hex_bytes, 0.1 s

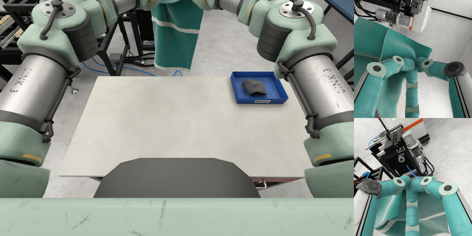R 95 240 790, 1 25 97, 55 81 -22, 0, tips 0 -11 144, 3 3 141, -7 3 142. L -90 237 789, 0 25 97, -69 -71 18, 0, tips 0 12 145, 7 -2 142, -3 -4 142. Base. Head 0 57. Camera 1506, 0 84 53, 100 0 0

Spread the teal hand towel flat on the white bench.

800800800800800800E45800800800800800800800800800800800800800800800E23800800800800800800800800800800800800800800
